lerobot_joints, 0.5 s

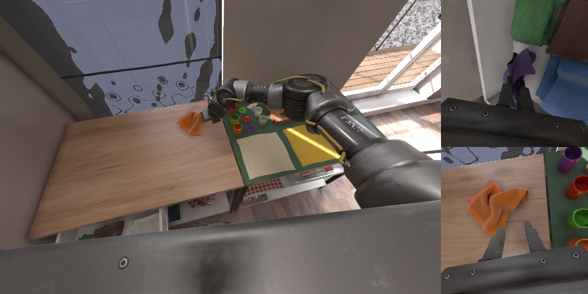R joints 77 6 -102 65 -45 -26 124, 687 -8 835, 51 20 -84, 32 -95 -3, 37. L joints -17 -9 41 97 56 -46 -90, 77 581 638, -25 63 -74, -3 -77 -64, 10. Torso joints 754. Base. Head -6 57. Camera 119 -7 1436, 54 -5 -84, -10 -99 0
{"right_j1.pos": 77.0, "right_j2.pos": 5.6, "right_j3.pos": -101.7, "right_j4.pos": 65.4, "right_j5.pos": -44.5, "right_j6.pos": -25.6, "right_j7.pos": 124.0, "right_grip.pos": 34, "left_j1.pos": -17.3, "left_j2.pos": -9.0, "left_j3.pos": 41.3, "left_j4.pos": 97.2, "left_j5.pos": 55.8, "left_j6.pos": -46.3, "left_j7.pos": -89.7, "left_grip.pos": 9, "t1.pos": 753.9, "forward.pos": 0.0, "left.pos": 0.0, "turn_left.pos": 0.0, "pan.pos": -5.7, "tilt.pos": 57.3}

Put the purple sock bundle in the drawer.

{"right_j1.pos": 77.0, "right_j2.pos": 5.6, "right_j3.pos": -101.7, "right_j4.pos": 65.4, "right_j5.pos": -44.5, "right_j6.pos": -25.7, "right_j7.pos": 124.0, "right_grip.pos": 34, "left_j1.pos": -17.1, "left_j2.pos": -8.9, "left_j3.pos": 42.1, "left_j4.pos": 92.9, "left_j5.pos": 51.4, "left_j6.pos": -45.4, "left_j7.pos": -84.7, "left_grip.pos": 5, "t1.pos": 753.9, "forward.pos": 0.0, "left.pos": 0.0, "turn_left.pos": 0.0, "pan.pos": -5.7, "tilt.pos": 57.3}
